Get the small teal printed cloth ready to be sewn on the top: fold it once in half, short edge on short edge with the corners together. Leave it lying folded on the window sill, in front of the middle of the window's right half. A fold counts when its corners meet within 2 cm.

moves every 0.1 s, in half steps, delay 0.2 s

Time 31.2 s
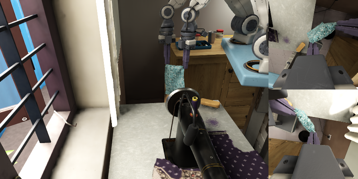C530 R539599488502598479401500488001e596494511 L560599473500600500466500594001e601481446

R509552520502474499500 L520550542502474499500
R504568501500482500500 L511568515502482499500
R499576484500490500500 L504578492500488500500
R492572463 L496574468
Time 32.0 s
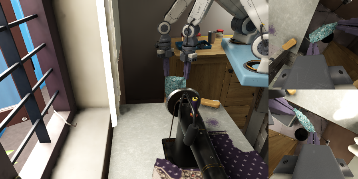C530 R539619487508598481406501466001e586504510 L563619477500600500445501584001e590489458

R478522419498508501500 L474524414500508500500
R477516423498512501500 L471518413500512500500
R476512428498516501500 L470512415500516500500
R476508432498518501500 L469508418498518501500
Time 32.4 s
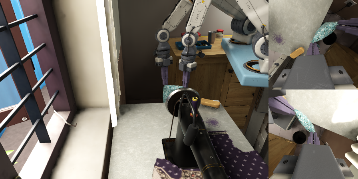C530 R535624472507598480405501469001e582511502 L559624462500600500449500586001e583491452

R476506434498518501500 L467506418498518501500
R476504434498520501500 L468504420499518503500
R475506437498520501500 L466504421500520500500
R472504442498522501500 L461504426500522500500
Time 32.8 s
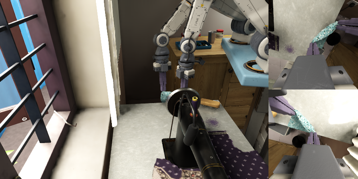C530 R531625460505598479402500480001e581516495 L553625446500600500458500591001e577493442

R469504451498524501500 L455504433498526501500
R463504464496530501500 L445504442498530501500
R458502474496534501500 L438504451498534501500
R455502483496536499500 L432504459500536500500
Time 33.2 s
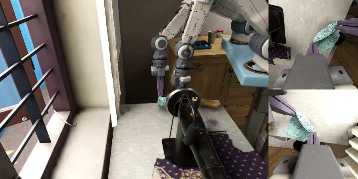C530 R525626450501597478400500494001e580522490 L546626433500600500472500596001e574494433

R452502488496536499500 L427502465500536500500
R451502491496534501500 L427500469500534500500
R449502492496532501500 L426500474500532500500
R449500492496530501500 L427500477500530500500
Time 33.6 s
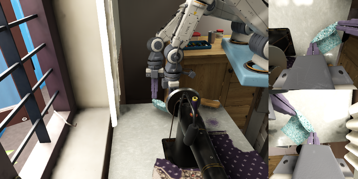C530 R517627446496597475401500516001e577527489 L533627426500600500494500600001e569499428

R448502494498528501500 L426502480499528503500
R451500493499526503500 L433502482499524503500
R456500493498522501500 L440500484499522503500
R467500494498516501500 L455500490500516500500
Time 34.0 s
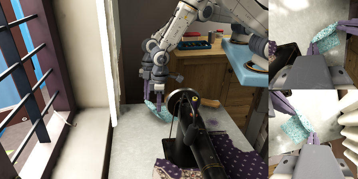C530 R508627445491596475406500534001e575535488 L520627422500600500513500599001e564504426

R476502497498510501500 L468500494500510500500
L484500497500506500500
hold
R500500500500502500500
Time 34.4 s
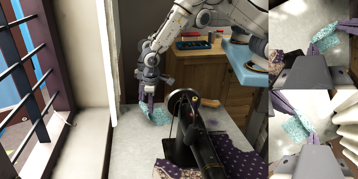C530 R502627444488596475410500543001e573542488 L512627420500600500522500598001e561509424

L500500500
hold
hold
R507502502 L507502502
R516504503 L516504503498498501500
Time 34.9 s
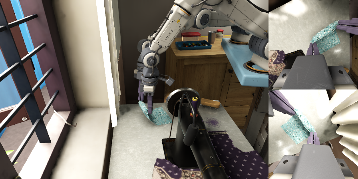C530 R502627444488596475410500544001e573542488 L511627419500600500523500597001e560509424

R532510506 L530510509496496499500
R545514510 L545514510493496498500
R559520514500498500500 L557522513493496498500
R566524516 L563526513493494498500
